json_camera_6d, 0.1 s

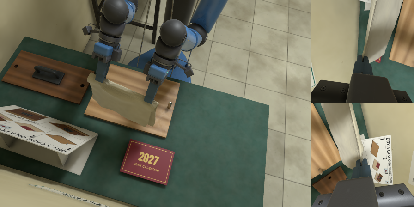R -186 -88 752, -31 84 45, -25 38 -89, 3. L -20 -17 734, -32 83 45, 25 -38 89, 3. Base. Camera 1006, 8 -39 -92
{"right": {"position": [-0.186, -0.088, 0.752], "rotation": [0.917, 0.389, -0.091, -0.250, 0.382, -0.890], "gripper": 0.003}, "left": {"position": [-0.020, -0.017, 0.734], "rotation": [-0.914, -0.398, 0.085, 0.249, -0.382, 0.890], "gripper": 0.003}, "base": [0.000, 0.000, 0.000]}

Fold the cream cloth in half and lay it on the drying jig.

{"right": {"position": [-0.186, -0.088, 0.752], "rotation": [0.916, 0.391, -0.091, -0.251, 0.382, -0.890], "gripper": 0.000}, "left": {"position": [-0.019, -0.016, 0.734], "rotation": [-0.914, -0.396, 0.086, 0.249, -0.383, 0.890], "gripper": 0.005}, "base": [0.000, 0.000, 0.000]}
